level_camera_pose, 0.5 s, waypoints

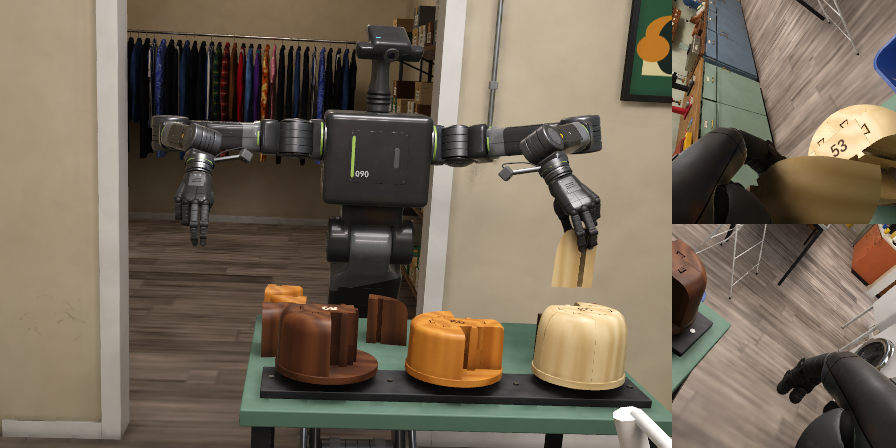R -278 360 1591, 0 100 0, 5 0 -100, 70, tips 15 4 125, 24 89 126, 7 89 125, -9 40 66, -22 39 60. L 527 319 1524, 34 93 10, -21 -3 98, 38, tips 15 -20 124, 24 -71 125, 6 -74 125, -10 -42 56, -22 -42 51. Base. Camera 623, 1 20 98, 100 -5 0
R431590648500600500505500400070t500500500i500500500m500500500r500500500l500500500 L632580631534593510479497598038t500500500i500500500m500500500r500500500l500500500 B500500500

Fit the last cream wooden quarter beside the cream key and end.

R430590648500600500504500400069m500501501r500499499 L624583621535593510480497598024t505458483i497522493m499520493l501501501
